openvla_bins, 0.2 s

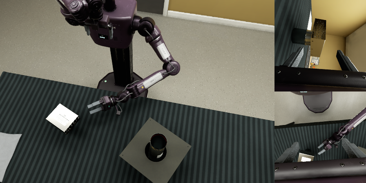R -192 -292 1218, 0 48 87, 98 18 -9, 110. L -277 108 1423, -91 36 -21, 4 -43 -90, 85. Camera 2319, 0 -49 -87

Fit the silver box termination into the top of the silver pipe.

128 128 128 128 128 128 255 119 128 134 119 134 130 197
